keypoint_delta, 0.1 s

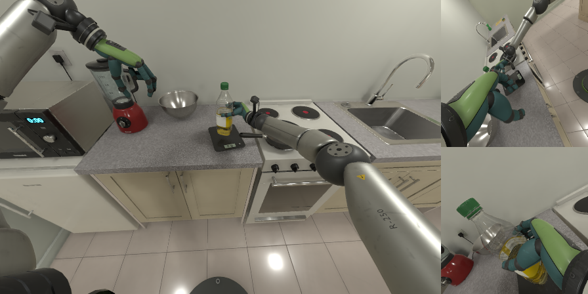R 29 375 676, -91 27 31, 30 -9 95, 66, tips 15 3 125, 21 84 125, 4 84 126, -12 82 122, -27 83 109. L -254 187 448, 0 100 -1, -98 0 -19, 50, tips 15 -14 125, 23 -79 126, 6 -79 125, -10 -40 66, -22 -39 59. Camera 547, 0 68 73, 100 0 0

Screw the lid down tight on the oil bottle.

R500503500504499514496502486t503518500i500492500m500497499r501497500l500500500 L500500500505500500496500498t500500500i500500500m500500500r500500500l500500500
